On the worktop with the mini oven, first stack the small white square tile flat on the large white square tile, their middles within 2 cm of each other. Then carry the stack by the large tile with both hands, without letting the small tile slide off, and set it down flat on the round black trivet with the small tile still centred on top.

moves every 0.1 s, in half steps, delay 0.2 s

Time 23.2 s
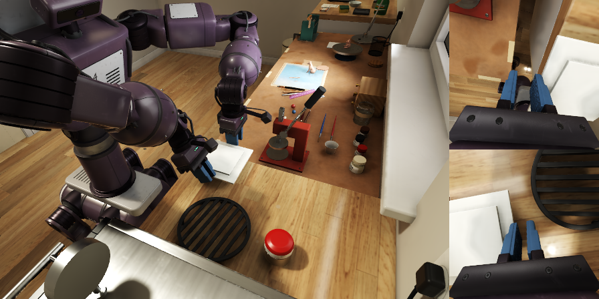C542 R482637373546585474455497411012e435540326 L500641416501600502456502410024e514578499

hold
hold
hold
R502496499505506496500 L494496469496508501500
R495496484505514496500 L497496444497516502500
R488496464505522496500 L501494419497524502503
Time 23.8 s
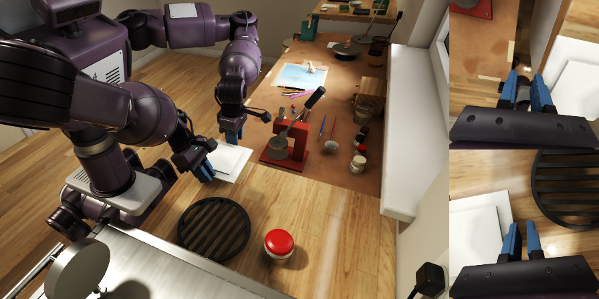C542 R482637373546585474455497411012e435540325 L500641416501600502456502410024e514578498

R484496452505526496500e472498473 L501494403495530504500e498502416
R480494447505530496500e469496473 L501494396495532504500
R481494446504530495500e468498472 L500494394495534504500
R484494447504530495500e468502472 L498496396495534504500
R485494448504530495500e467500473 L497494397495532504500
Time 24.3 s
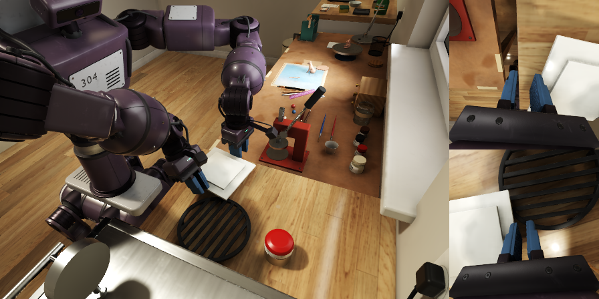C542 R477637361540585466438498422012e429539320 L503640399501600502439503421023e514578483

R485494448502530496500e469500476 L495494398495532504500
R487494450502530496500e470500477 L495494398495532504500
R490496450502530496500e470500477 L492498398497532502500
R491494449504530495500e469500479 L492498398497532502500
R489494450504530495500e470500480 L489496400497532502500
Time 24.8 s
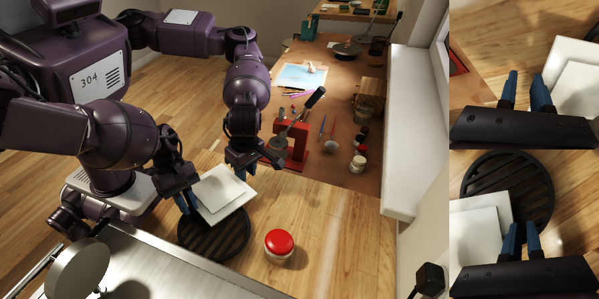C542 R471637345529585456419497442012e421539313 L506640374501600502419502441023e509580460

R492494453502528496500e471498482 L489496403495530504500
R496494462502522496500 L488496421496526505500
R501494474501516494500 L486496443498518504500
R504496489501510494500 L486498468497510502500
hold
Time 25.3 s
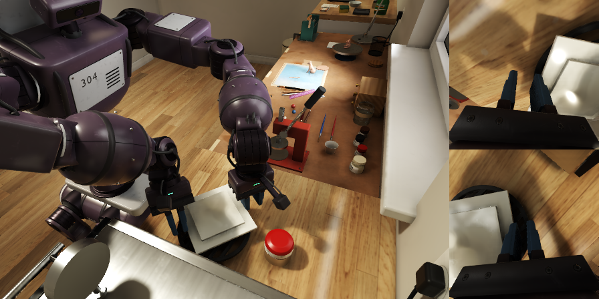C542 R466637332517585450407498464013e414540308 L508640352501600501407501463024e497581437

hold
hold
R508504501 L484506492
R510514500 L486518491
R510518500 L486522491
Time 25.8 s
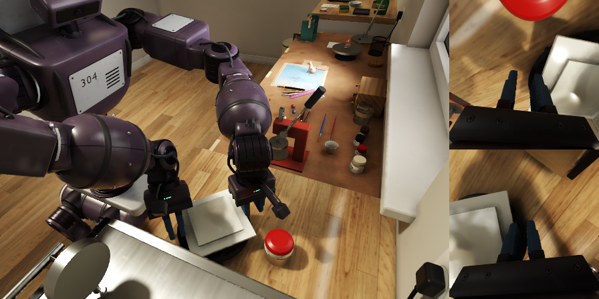C542 R465637330515585449405498468013e413540307 L508640348501600501406502466024e494581433

R511514501 L487518493
R511510504 L486514495
R511508504 L485512497
hold
hold
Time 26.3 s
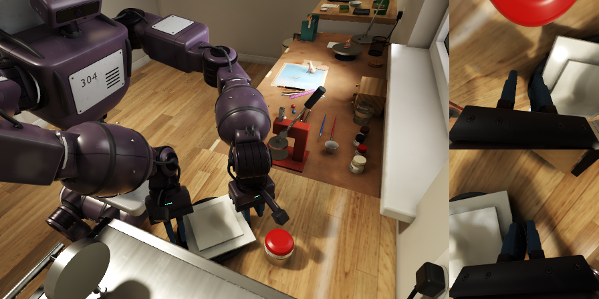C542 R465641330515585449405498468013e414543307 L508644348502600500406502466024e493583432

hold
R498502501 L497502500
R490498497e483506488 L510498503
R489484496e470506480 L511484504
R490464497502500499540 L512464506500502500540
R488436501500500500540 L505434506500502500540
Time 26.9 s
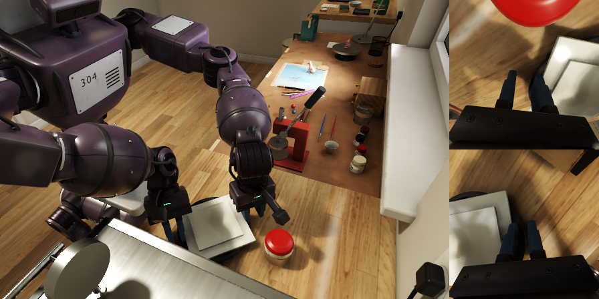C542 R464641330517585450405500468015e411544305 L509645348500600500406500467027e494584433

R482416506500500500540 L497414512500500500540
R473410513500500500540e450446501 L486410521500500500540
R463416524500500500540 L477416530500500500540
R454428532498500501540 L471428537500500500540
R456446534498500501539 L466444538501500502538
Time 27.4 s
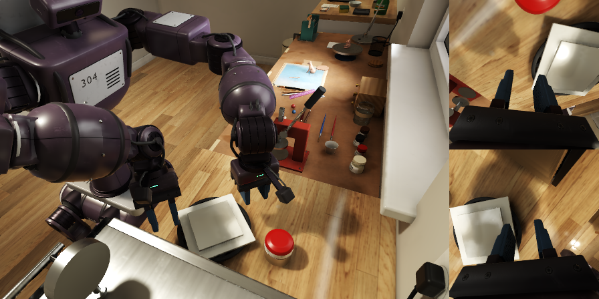C542 R459622331517585450405500468048e399533304 L508626351501600500405500468049e499572439

R473470521 L478470524
L492488509
hold
R502500499
hold
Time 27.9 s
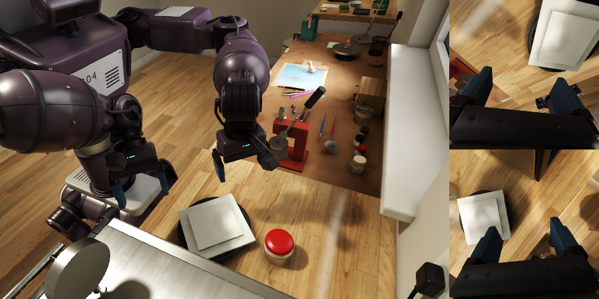C542 R452612337517585450405500468092e395530304 L503616358500600500405500468094e502567445

hold
hold
hold
hold
hold
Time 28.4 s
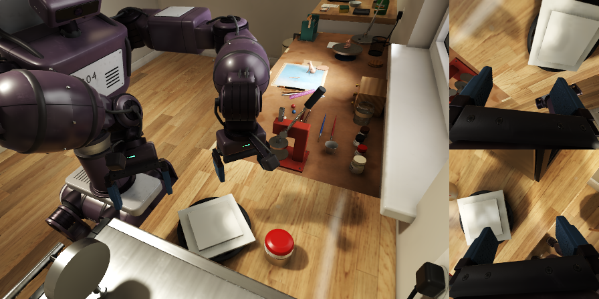C542 R452612337517585450405500468094e395530304 L503616358500600500405500468094e502567445

hold
hold
hold
hold
hold
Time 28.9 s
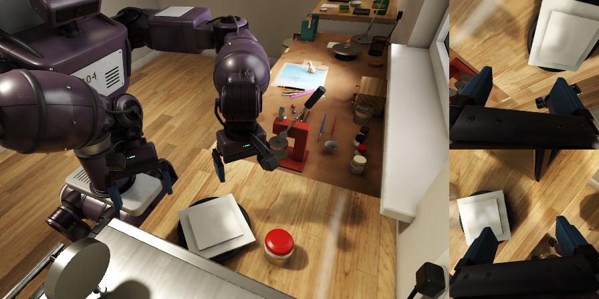C542 R452612337517585450405500468094e395530304 L503616358500600500405500468094e502567445

hold
hold
hold
hold
hold
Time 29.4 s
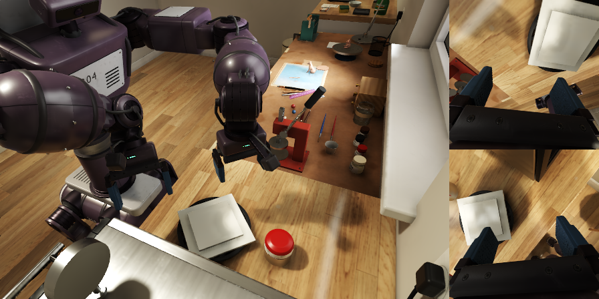C542 R452612337517585450405500468094e395530304 L503616358500600500405500468094e502567445

done
